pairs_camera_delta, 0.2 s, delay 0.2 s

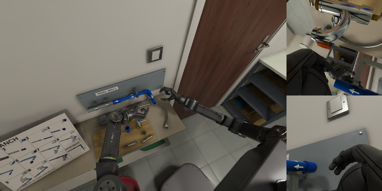R 119 -2 842, -97 15 20, -19 -96 -21, 36, tips 12 15 104, 20 64 105, 6 63 105, -9 34 55, -18 33 50. L 7 60 757, 49 -71 51, -69 -67 -27, 28, tips 13 -11 104, 13 -67 105, 5 -36 62, -8 -34 55, -18 -33 50. Base. Camera 826, -2 -59 -81

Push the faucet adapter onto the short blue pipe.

R: position x=+0 y=+0 z=+0 rotation rx=+0.0 ry=+0.0 rz=+0.0 grip=+1 thumb thumb_x=+0 thumb_y=-1 thumb_z=+0 index index_x=+0 index_y=+0 index_z=+0 middle middle_x=+0 middle_y=+0 middle_z=+0 ring ring_x=+0 ring_y=+0 ring_z=-1 little little_x=+0 little_y=+0 little_z=+0 | L: position x=-11 y=+10 z=-3 rotation rx=-7.3 ry=+7.2 rz=-25.3 grip=+1 thumb thumb_x=+0 thumb_y=+0 thumb_z=+0 index index_x=+0 index_y=+0 index_z=+0 middle middle_x=+0 middle_y=+0 middle_z=+0 little little_x=+0 little_y=+0 little_z=-1 | base forward=+0 left=+0 turn_left=+0.0
